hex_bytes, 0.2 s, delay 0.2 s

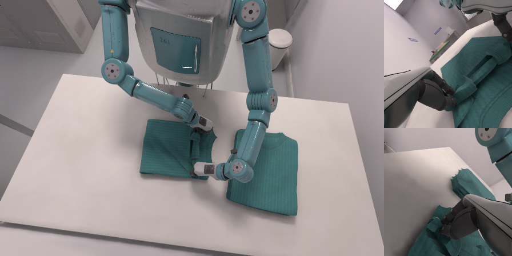R 54 821 342, -10 99 2, 97 10 -21, 0, tips 15 33 125, 21 47 125, 5 48 126. L 31 816 147, -25 97 2, 96 26 -8, 0, tips 15 -34 125, 22 -50 126, 2 -49 126. Base. Camera 860, 1 92 40, 100 -1 0

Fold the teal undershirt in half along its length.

7FE7FB807800800800FFF8008008008008008008008008008037E5808800800800FFF800800800800800800800800800800800800
